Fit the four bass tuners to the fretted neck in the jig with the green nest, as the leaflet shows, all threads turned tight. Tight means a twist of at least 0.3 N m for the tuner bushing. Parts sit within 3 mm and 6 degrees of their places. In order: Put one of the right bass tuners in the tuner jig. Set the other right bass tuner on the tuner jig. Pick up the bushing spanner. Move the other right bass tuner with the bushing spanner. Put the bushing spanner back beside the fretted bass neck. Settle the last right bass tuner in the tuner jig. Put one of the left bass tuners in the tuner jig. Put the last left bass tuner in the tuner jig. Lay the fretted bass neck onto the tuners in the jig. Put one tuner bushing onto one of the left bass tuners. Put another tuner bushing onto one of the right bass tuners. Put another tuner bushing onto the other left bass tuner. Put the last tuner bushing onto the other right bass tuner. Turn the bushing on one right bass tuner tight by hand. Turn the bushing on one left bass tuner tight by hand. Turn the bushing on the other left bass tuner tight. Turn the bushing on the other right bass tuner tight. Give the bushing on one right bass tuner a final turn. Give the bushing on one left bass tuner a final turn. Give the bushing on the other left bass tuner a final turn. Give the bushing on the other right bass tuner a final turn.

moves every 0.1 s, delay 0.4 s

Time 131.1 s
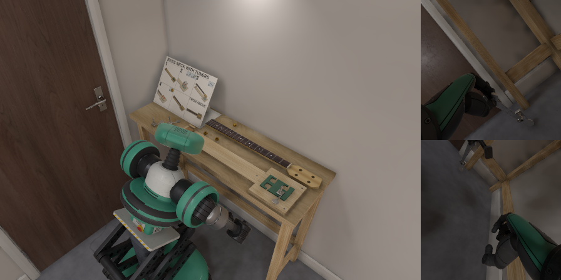C541 R518917525519597516451495587018t517524606i517570608m507543574r490541566l479539559e535812438 L420918563461576551547564439000t515460623i523446625m507445626r490457555l478458551e407826521

L500498501
L499497503
L499496504
L499496505
L500496507
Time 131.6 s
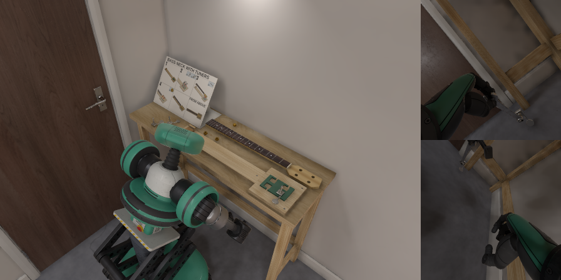C541 R518917525519597516451495587018t517524606i517570608m507543574r490541566l479539559e535812438 L420918563461576551547564439000t515460623i523446625m507445626r490457555l478458551e407826521

L499497509
L499497510t509457472m497527481
L500497511
L501497512
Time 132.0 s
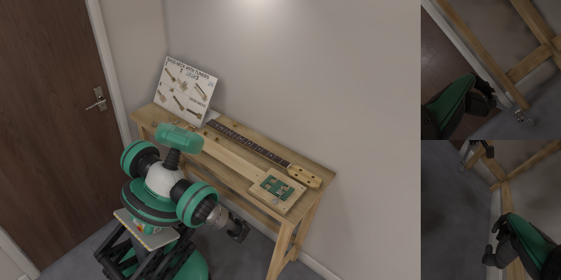C541 R518917525519597516451495587018t517524606i517570608m507543574r490541566l479539559e535812438 L419916566461576551547564439000t515460623i523446625m507445626r490457555l478458551e406825522

L500497512501500500500
L499497512
L499497512501500501500
L500497512
